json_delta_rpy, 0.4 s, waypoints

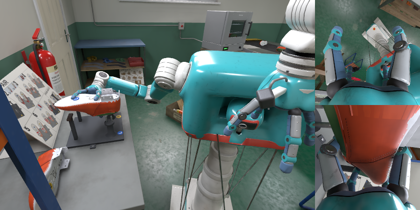R 87 -607 170, 98 15 -15, 21 -65 73, 118, tips 0 -69 121, 60 0 125, 0 62 125, -25 0 121. L 350 -56 326, 0 0 -100, 0 -100 0, 126, tips 0 73 123, 73 0 123, 0 -73 123, -73 0 123. Base. Camera 631 -230 535, -85 -13 -51, -16 99 2

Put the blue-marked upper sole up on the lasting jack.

{"right": {"position": {"x": 4.0, "y": -7.4, "z": -0.6}, "rotation": {"roll": 0.0, "pitch": -1.4, "yaw": 0.0}, "grip": 0.82, "thumb": {"thumb_x": 2.0, "thumb_y": 34.1, "thumb_z": 4.1}, "index": {"index_x": -54.6, "index_y": 0.0, "index_z": -10.3}, "middle": {"middle_x": 10.0, "middle_y": -37.5, "middle_z": -1.0}, "ring": {"ring_x": 19.0, "ring_y": -1.0, "ring_z": -7.0}}, "left": {"position": {"x": -0.1, "y": 0.4, "z": 0.0}}}
